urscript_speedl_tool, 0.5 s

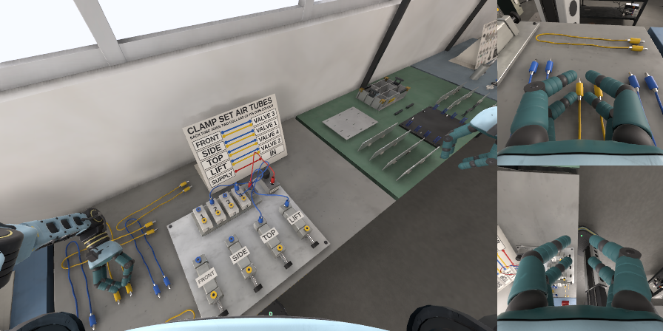R 539 378 324, -12 99 -8, 58 0 -82, 25, tips 19 -20 131, 19 21 131, -19 20 131, -19 -21 131. L -390 690 80, 54 48 -70, -79 1 -61, 11, tips 19 15 129, 19 -12 129, -19 -12 129, -19 13 129. Base. Head -1 52. Camera 732, 0 79 62, 100 0 0

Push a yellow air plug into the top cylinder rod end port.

speedl(in_tool([0.001, 0.001, 0.000, 0.00, 0.00, 0.00]), a=5) # right
rq_move(199) # right
set_thumb([0.000, 0.000, 0.000]) # right
set_index([0.000, 0.000, 0.000]) # right
set_middle([0.000, 0.000, 0.000]) # right
set_ring([0.000, 0.000, 0.000]) # right
speedl(in_tool([-0.014, -0.001, 0.009, 0.00, 0.00, 0.00]), a=5) # left
rq_move(216) # left
set_thumb([0.000, 0.002, 0.003]) # left
set_index([0.000, -0.004, 0.002]) # left
set_middle([0.000, -0.006, 0.003]) # left
set_ring([0.000, 0.007, 0.002]) # left
set_base([0.000, 0.000, 0.000])
set_head([0.00, 0.00])
